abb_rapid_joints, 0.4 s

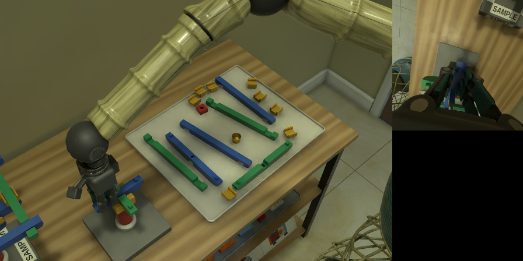R joints 110 -5 50 70 -53 -62 -2, 823 204 196, 1 1 -100, 86 -51 0, 19. Torso joints 705. Base. Camera 420 650 1147, 22 -59 -78, -94 -34 0
MoveAbsJ [110.3,-4.8,50.3,69.5,-52.7,-61.9,-1.8], vmax, fine, tool0;
g_MoveTo 19.3;
Set_torso [704.9];
Set_base [0.0,0.0,0.0];

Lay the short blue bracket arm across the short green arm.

MoveAbsJ [110.1,-4.9,50.1,69.4,-52.7,-61.7,-1.9], vmax, fine, tool0;
g_MoveTo 10.4;
Set_base [0.1,0.0,0.0];
